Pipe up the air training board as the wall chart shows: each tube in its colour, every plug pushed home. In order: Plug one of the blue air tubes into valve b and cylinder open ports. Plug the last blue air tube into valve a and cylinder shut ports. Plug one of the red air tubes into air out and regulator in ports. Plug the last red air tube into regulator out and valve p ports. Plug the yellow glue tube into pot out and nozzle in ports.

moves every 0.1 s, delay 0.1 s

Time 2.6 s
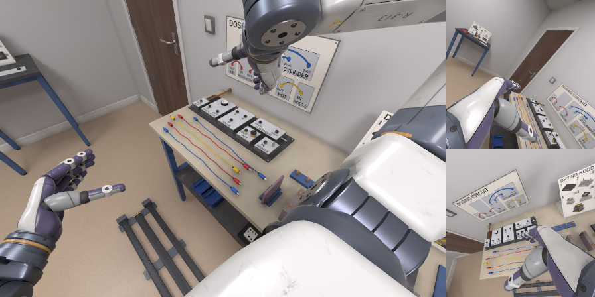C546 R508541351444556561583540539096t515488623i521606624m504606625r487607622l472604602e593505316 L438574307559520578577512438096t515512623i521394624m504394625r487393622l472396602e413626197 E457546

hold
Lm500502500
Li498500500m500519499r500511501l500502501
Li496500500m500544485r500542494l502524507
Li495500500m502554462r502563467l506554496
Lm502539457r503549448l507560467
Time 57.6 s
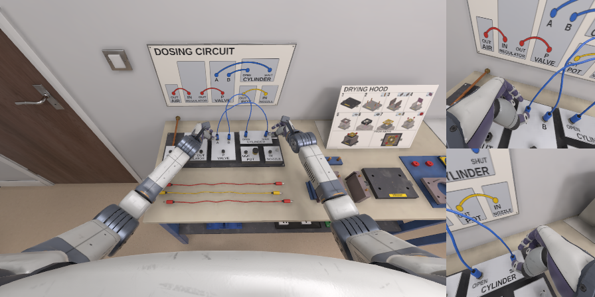C555 R558663391446574539557498582014t515526625i515568625m506544574r490541566l478539559e583624271 L486663386561570536550502413014t515474624i515433625m507457574r490460566l479461559e430625276 E500555

R506483469496496488500 L479483470497503513500
R501487467495496485500 L480486468495504515500
R498489465495495484500e516499482 L481489467494505517500
R497491464494494483500e517497483 L481490467495505518500
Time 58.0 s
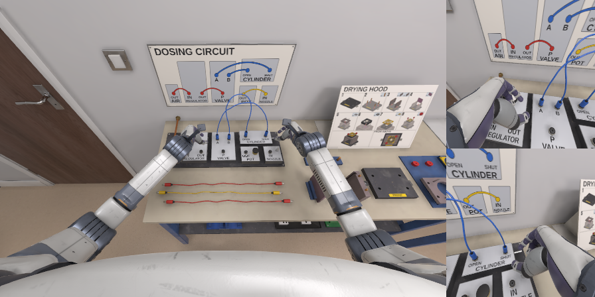C555 R561656378459585533552492585014t515526625i515568625m506544574r490541566l478539559e590625262 L477657374548582530546506411014t515474624i515433625m507457574r490460566l479461559e417624270 E500555

R497491464494494483500e514496486 L482490466495504518500
R497491464494495483500e512496487 L482490466494504518500
R497492465494495482500 L482492467494505518500
R496494468494494482500 L482494469495505519500
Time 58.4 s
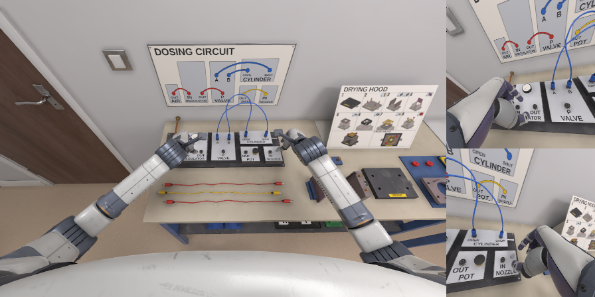C555 R561653362479595523543487590014t515526625i515568625m506544574r490541566l478539559e596623255 L468653359527594522538510408014t515474624i515433625m507457574r490460566l479461559e407621267 E500555

R496498472494494482500 L482497473495504519500
R497502477494495483500 L483500478494504518500e490493503
R497506481494495483500 L484504483494504518500e492493506
R497508485494495483500 L485509487494504519500
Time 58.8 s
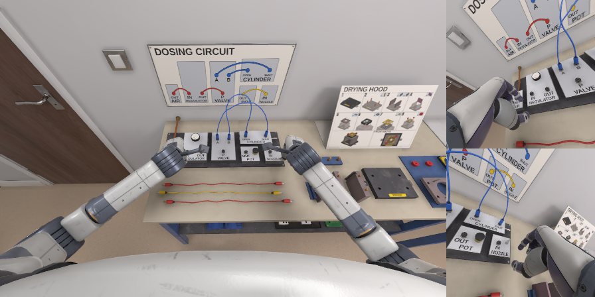C555 R560652351503599515532485594014t515526625i515568625m506544574r490541566l478539559e599622253 L460652348502599513529512405014t515474624i515433625m507457574r490460566l479461559e401618266 E500555

R496510488494495483500 L486511489495504518500
R496511489494495482500 L485511489495505518500
R497512488494495482500 L485511488495504518500
R496512488494494483500 L485512489495504518500
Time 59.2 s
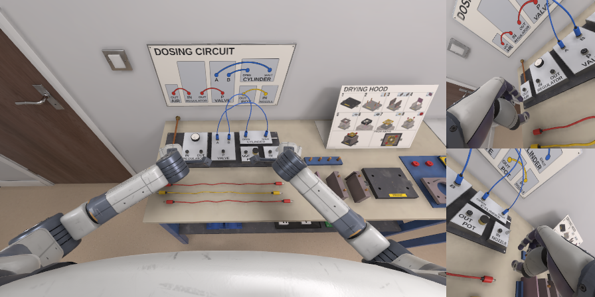C555 R560657344530595507520486597014t515526625i515568625m506544574r490541566l478539559e597623255 L452657342473596506519511402014t515474624i515433625m507457574r490460566l479461559e400616268 E500555

R496512488494494483500 L486512489495504518500
R497512488494495483500 L486512489494504518500
R497513489495495483500e495501506 L487513489495504518500
R497516490495495483500 L488516490495504518500
